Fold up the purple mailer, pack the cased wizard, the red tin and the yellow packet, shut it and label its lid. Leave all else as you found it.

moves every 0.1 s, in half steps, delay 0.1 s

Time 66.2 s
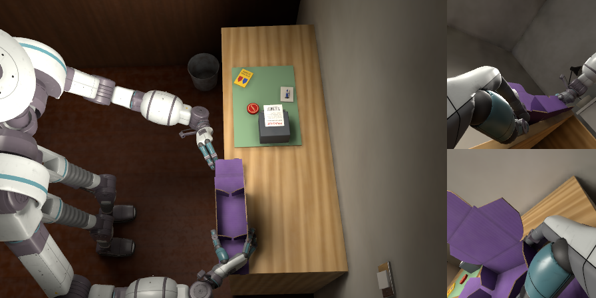C565 R496887339499522597600505500119t522485651i531628654m507622655e357871283 L478893412539533414499594535000t521450652i530435654m506437654e355877494

L516448482518500500500
L530452480520500501500
L536460481518500502500t501498500
L527476488512500500500
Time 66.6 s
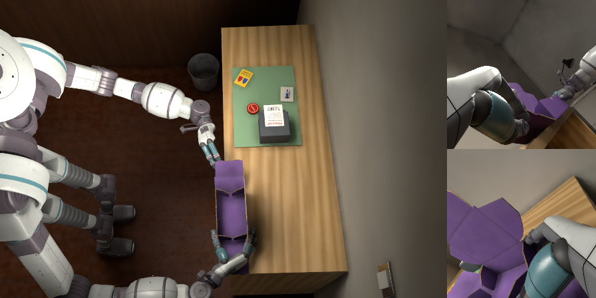C565 R496887339499522597600505500119t522485651i531628654m507622655e357871283 L482884408539544419498588547000t521450652i530435654m506437654e358872502

hold
hold
hold
hold
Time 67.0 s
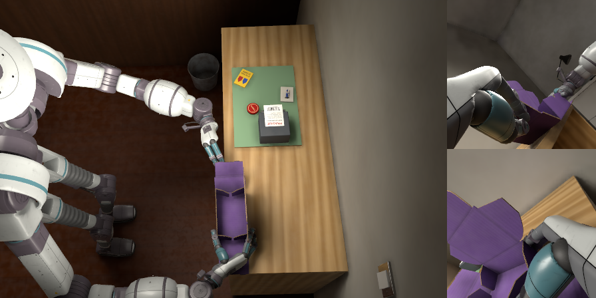C565 R496887339499522597600505500119t522485651i531628654m507622655e357871283 L484882408539547421498587550000t521450653i530435654m506437654e362870505

L515490490504500499500
L528482482508500501500
L533476479510500501500
Rt498511503i498493502m500497501 L526482482510500501500
R502508500t499504501i499498501m500499500 L516484488508500501500t501500500i501500500m500498501
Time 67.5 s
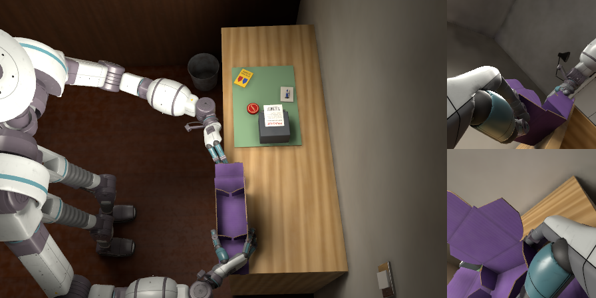C565 R496887339499522597600505500119t522485651i531628654m507622655e357871283 L488879405539550423498584554000t521450653i530435654m506437654e368868506

Rt500501500i500501500m500501500 L509488491t500501500i500498500m500496501
R504506499t500501500i500502499 L507492491502502502500t500506501i500492501m500492501
Rt499499500i500502499m500501500 L507492491502502502500t500502500i500497500m500496500
Rm500501500 L507490489504502501500t501504500i500496500m500493500
